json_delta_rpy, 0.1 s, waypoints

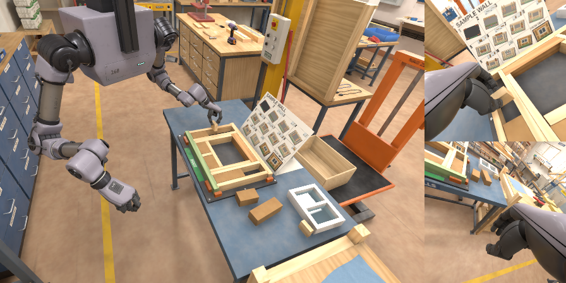R 400 -291 161, 0 0 -100, 87 50 0, 29, tips 15 25 124, 22 69 126, 5 68 125, -11 40 66, -27 38 60. L 256 389 114, 11 -7 -99, -50 -87 0, 14, tips 15 -33 124, 22 -62 125, 5 -62 125, -12 -43 56, -28 -40 51. Base. Camera 909 -518 894, -45 63 -64, 77 63 8

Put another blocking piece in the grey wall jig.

{"right": {"position": {"x": 0.0, "y": -0.1, "z": -0.4}, "rotation": {"roll": 0.0, "pitch": 0.1, "yaw": -0.5}, "thumb": {"thumb_x": 0.0, "thumb_y": 0.1, "thumb_z": 0.0}, "index": {"index_x": 0.0, "index_y": 0.7, "index_z": -0.2}, "middle": {"middle_x": 0.0, "middle_y": 0.4, "middle_z": -0.2}, "ring": {"ring_x": -0.2, "ring_y": -0.1, "ring_z": -0.5}, "little": {"little_x": 0.0, "little_y": 0.0, "little_z": -0.3}}, "left": {"position": {"x": -0.9, "y": -0.1, "z": -1.9}, "grip": 0.00, "thumb": {"thumb_x": 2.9, "thumb_y": -20.5, "thumb_z": -7.1}, "index": {"index_x": -1.0, "index_y": 10.8, "index_z": -3.8}, "middle": {"middle_x": 0.0, "middle_y": 10.8, "middle_z": -4.2}, "ring": {"ring_x": 0.1, "ring_y": -0.1, "ring_z": 0.0}, "little": {"little_x": 0.4, "little_y": 0.8, "little_z": 0.7}}, "base": {"forward": 0.1, "left": -0.3, "turn_left": 0.0}}
